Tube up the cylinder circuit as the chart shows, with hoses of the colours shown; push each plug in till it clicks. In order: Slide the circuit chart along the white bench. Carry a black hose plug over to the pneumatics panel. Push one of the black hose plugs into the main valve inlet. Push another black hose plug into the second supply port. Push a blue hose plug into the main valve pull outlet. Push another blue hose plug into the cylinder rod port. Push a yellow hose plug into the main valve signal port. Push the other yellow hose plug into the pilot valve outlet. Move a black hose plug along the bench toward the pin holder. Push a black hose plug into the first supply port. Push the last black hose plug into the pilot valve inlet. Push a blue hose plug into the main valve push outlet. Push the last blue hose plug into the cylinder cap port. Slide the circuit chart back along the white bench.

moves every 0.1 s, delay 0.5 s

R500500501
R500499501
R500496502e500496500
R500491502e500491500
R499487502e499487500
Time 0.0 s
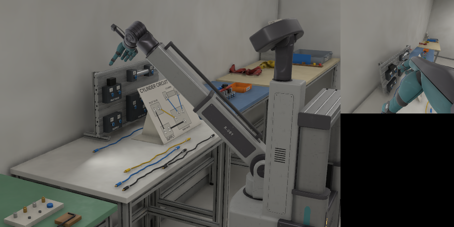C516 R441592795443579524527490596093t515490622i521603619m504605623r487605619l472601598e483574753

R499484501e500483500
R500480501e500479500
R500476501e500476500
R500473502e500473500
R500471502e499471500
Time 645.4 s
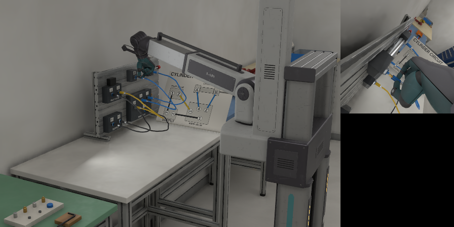C516 R464633889486598487544518588000t518537604i519558605m507532570r492528564l483531556e479584853

hold
hold
hold
hold
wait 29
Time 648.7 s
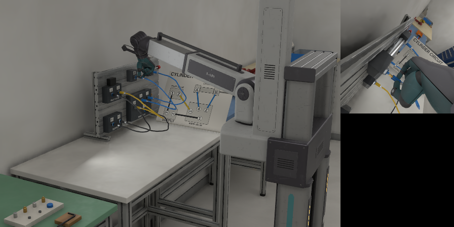C516 R464633889486598487544518588000t518537604i519558605m507532570r492528564l483531556e479584853

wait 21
Rt501506496i502491494l501500501
hold
hold
hold
hold
hold
hold
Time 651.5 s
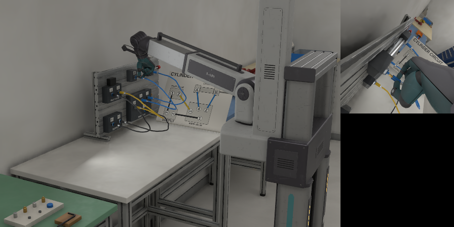C516 R464633889486598487544518588000t518537604i519558605m507532570r492528564l483531556e479584853

hold
hold
hold
hold
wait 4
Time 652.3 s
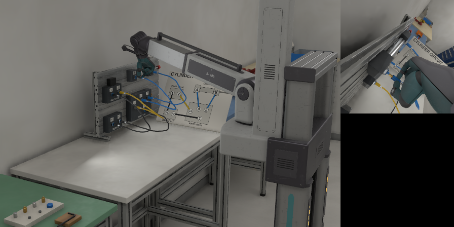C516 R464633889486598487544518588000t518537604i519557604m507532570r492528564l483531556e479584853

Rt500507495i502492496
hold
hold
hold
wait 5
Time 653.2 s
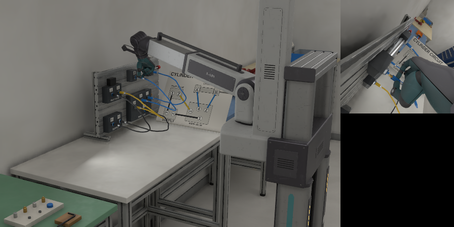C516 R464633889486598487544518588000t518537604i521557604m507532570r492528564l483531556e479584853

hold
hold
hold
hold
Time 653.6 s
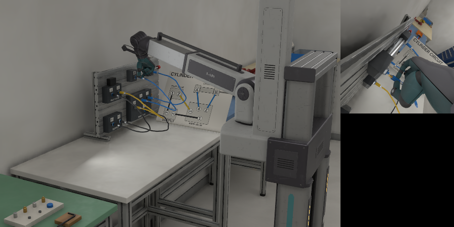C516 R464633889486598487544518588000t518537604i521557604m507532570r492528564l483531556e479584853

hold
hold
hold
hold
hold
Rt501507494
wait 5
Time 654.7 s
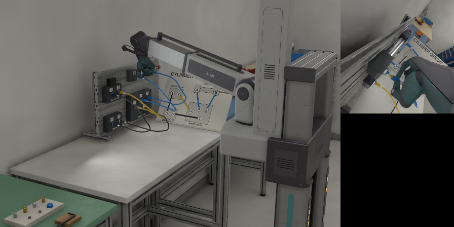C516 R464633889486598487544518588000t518537604i521557604m507532570r492528564l483531556e479584853

hold
hold
hold
hold
hold
Rt502508495
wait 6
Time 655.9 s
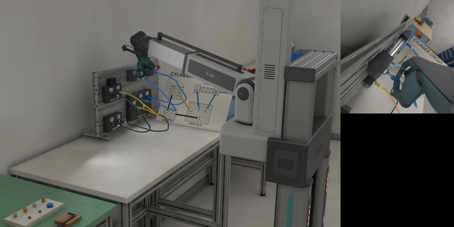C516 R464633889486598487544518588000t518537604i521557604m507532570r492528564l483531556e479584853

hold
hold
hold
hold
hold
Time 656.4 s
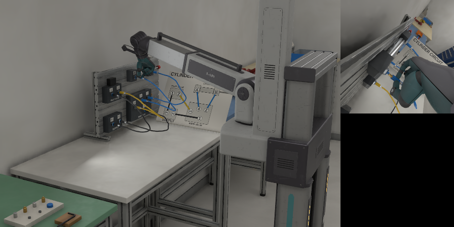C516 R464633889486598487544518588000t519537604i521557604m507532570r492528564l483531556e479584853

hold
hold
hold
hold
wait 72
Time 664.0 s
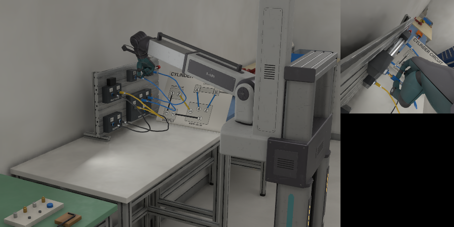C516 R464633889486598487544518588000t519537604i521557604m507532570r492528564l483531556e479584853

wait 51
R501501501496500500500
R501502502491500501500
R501502502490500502500
R501501502491501502500
R501500502493501501500
R501500501495500500500
hold
hold
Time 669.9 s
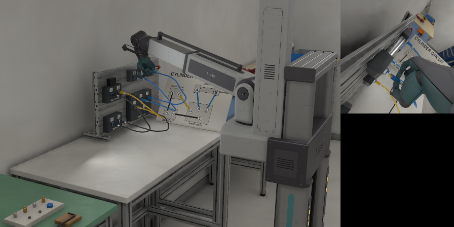C516 R464634889485597481544524586000t519537604i521557604m507532570r492528564l483531556e480584856

hold
hold
hold
hold
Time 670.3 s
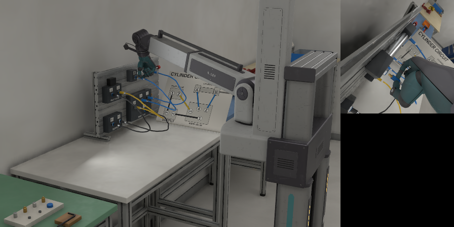C516 R464634889483594471545534583000t519537604i521557604m507532570r492528564l483531556e481583862

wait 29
R498501502
R496501503
R496500502
R497500501
R498500501
hold
R499500501
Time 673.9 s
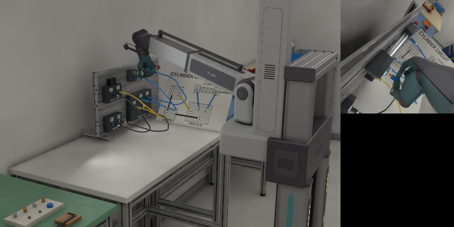C516 R464634890484594470544534583000t519537604i521557604m507532570r492528564l483531556e480583862

R499500501
hold
hold
hold
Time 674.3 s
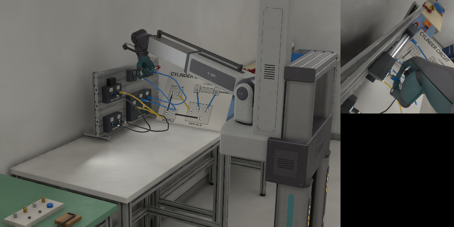C516 R463634890484594470544534583000t519537604i521557604m507532570r492528564l483531556e479583863

R499499501499501499500
R499499500498501497500
R498499500498501497500
R498499501498502497500
Rt502509493
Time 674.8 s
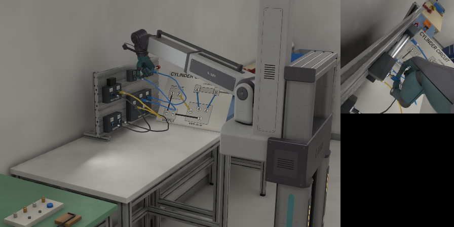C516 R463634890484594470544534583000t519537604i521557604m507532570r492528564l483531556e479583863

R498500501t502511492i500490494
R498500501t502512491i500488493
Rt503514490i501487491
R498500501t503515488i502486490
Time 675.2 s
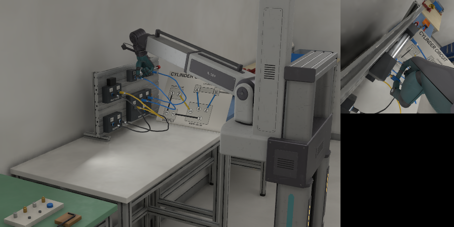C516 R463634890486594468547534581000t519537604i521557604m507532570r492528564l483531556e477582864

Rt503517487i502485489
Ri503486491
hold
hold
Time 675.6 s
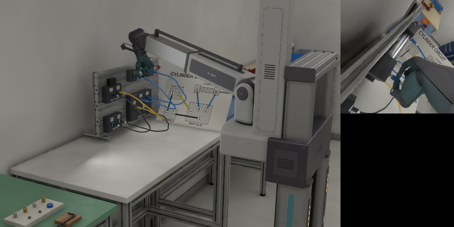C516 R462634890487594468548534581000t519537604i521557604m507532570r492528564l483531556e476582865

hold
hold
hold
hold
R499500502501502502500
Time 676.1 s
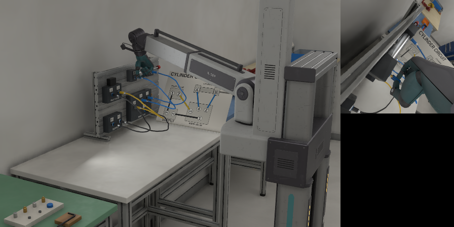C516 R462634890487594468548534581000t519537604i519556603m507532570r492528564l483531556e476582865

R498499502503504505500
R498499502504505507500
R498499501504505507500
R497500502503504505500
R496501503502502503500
hold
R496500503
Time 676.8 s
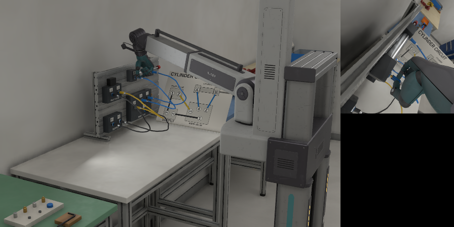C516 R462633890483594470549534580000t519538604i519557604m507532570r492528564l483531556e477582864

hold
hold
Rt503517485i503486491
hold
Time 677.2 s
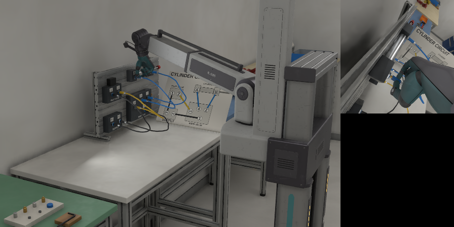C516 R461633891474593476551535579000t519538604i519557604m507532570r492528564l483531556e480582862

hold
hold
hold
hold
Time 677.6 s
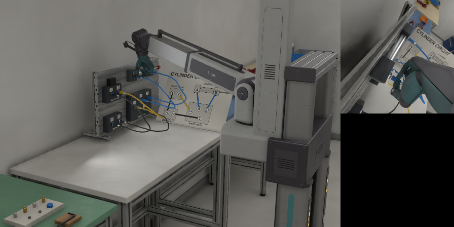C516 R461633891474593476551535579000t518538604i519557604m507532570r492528564l483531556e480582862

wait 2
R496501503t503520482i504483488
R495501503t503521481i504482487
R495501503
R494501503
R494501504t504521480
R493501504
R492501504
R492501504
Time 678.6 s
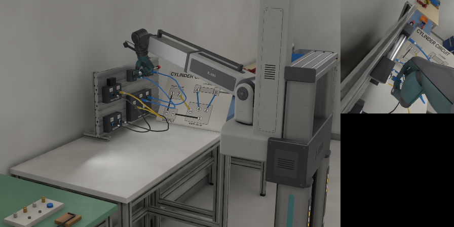C516 R460633891474593476551535579000t518538604i519557604m507532570r492528564l483531556e479582862

Rt504519484i505480483
hold
hold
hold
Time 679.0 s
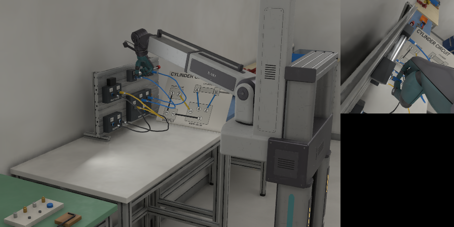C516 R460633891474593476551535579000t516538604i519557604m507532570r492528564l483531556e479582862

hold
hold
hold
hold
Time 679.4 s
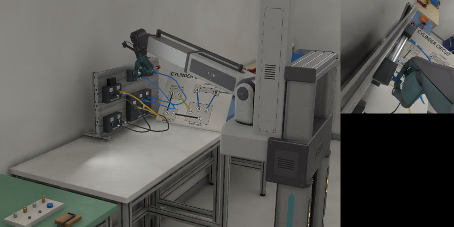C516 R459633892474593476551535579000t516538604i519557604m507532570r492528564l483531556e478582863

hold
R498500501
R500500501
R501500500
hold
Rt503518485i505482485
Rt502514489i503485489m500500499r500500498l501500499
Rt501509493i502489493
Rt501508493i502490493
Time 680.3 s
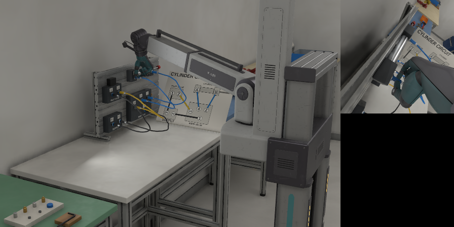C516 R459633892473593476551535579000t517538604i519557604m507532570r492528564l483531556e478582863

R500500500r499500499l500500501
Rt501510493i500489493
Rt501512491i500488492r499501500
Rt501515489i500486490
Rt501514490i501487491
